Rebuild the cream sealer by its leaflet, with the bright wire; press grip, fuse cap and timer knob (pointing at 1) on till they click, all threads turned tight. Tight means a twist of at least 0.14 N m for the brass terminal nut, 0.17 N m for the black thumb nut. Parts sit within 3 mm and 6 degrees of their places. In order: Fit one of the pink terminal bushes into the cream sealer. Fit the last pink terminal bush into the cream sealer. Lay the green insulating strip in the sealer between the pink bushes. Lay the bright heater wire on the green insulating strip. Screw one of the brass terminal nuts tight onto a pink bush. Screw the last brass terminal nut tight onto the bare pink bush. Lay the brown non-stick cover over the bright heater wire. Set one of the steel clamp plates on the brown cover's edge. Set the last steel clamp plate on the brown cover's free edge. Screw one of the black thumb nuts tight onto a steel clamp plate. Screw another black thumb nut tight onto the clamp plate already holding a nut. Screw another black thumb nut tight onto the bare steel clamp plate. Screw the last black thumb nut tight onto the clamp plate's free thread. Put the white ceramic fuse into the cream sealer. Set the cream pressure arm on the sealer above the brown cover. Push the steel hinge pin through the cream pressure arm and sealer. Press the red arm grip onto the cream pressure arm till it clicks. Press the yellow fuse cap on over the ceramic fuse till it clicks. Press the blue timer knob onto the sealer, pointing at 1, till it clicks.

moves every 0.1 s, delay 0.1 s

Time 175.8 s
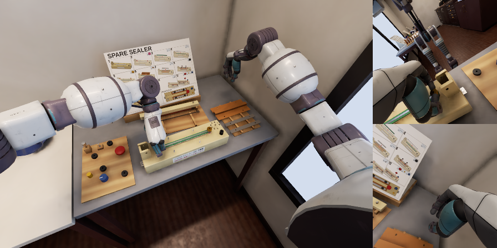C549 R558630437500600500469500595021t521537654i533579654m509579655e615612316 L472656346501600499461501592005t527460633i527426635m509445579e394576294 E476548

L500500500500498500500
hold
hold
hold
Lt499475487i505524485m500499500
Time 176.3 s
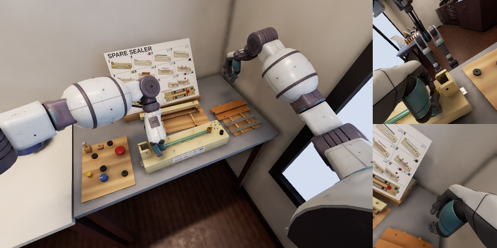C549 R558630437500600500469500595021t521537654i533579654m509579655e616612316 L472656347501600499460501592005t527460633i527426635m509445579e394576294 E476548

Lt499487494i502513493
Lt501500500i500501500m500501500
Lt500501500i501500500m500501500
Li500500499
Lt500500499i500500499
Li500499500
Lt500503500i500497500
Lt500504500i500496500
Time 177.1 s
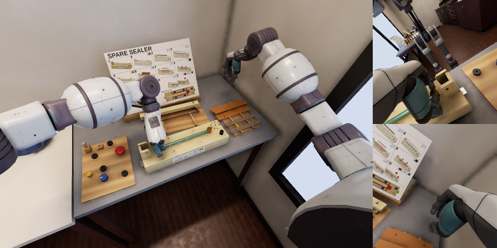C549 R558630437500600500469500595021t521537654i533579654m509579655e616612316 L472656347501600499461501592009t527463633i527423635m509445579e394576294 E476548

hold
Lt498500500i499498500m500501505
L500500500500497500500t498498500m500501508
L499500499501490500500m500500510
L498500499501485500500t498499501m500500508
